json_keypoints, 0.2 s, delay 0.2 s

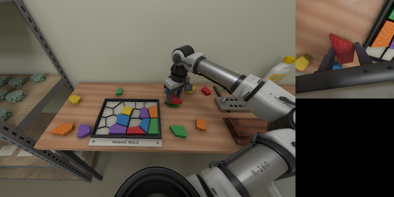R 691 -36 81, 0 0 -100, -65 76 0, 49. Base. Camera 250 15 502, 69 13 -71, 19 -98 0
{"arm": {"points": [690.4, -35.5, 201.5, 713.1, -62.2, 81.6, 668.0, -9.5, 81.4]}, "base": [0.0, 0.0, 0.000]}

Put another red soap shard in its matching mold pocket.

{"arm": {"points": [672.1, 99.7, 202.0, 702.0, 85.8, 82.0, 642.1, 113.4, 82.0]}, "base": [-0.1, 0.0, 0.000]}
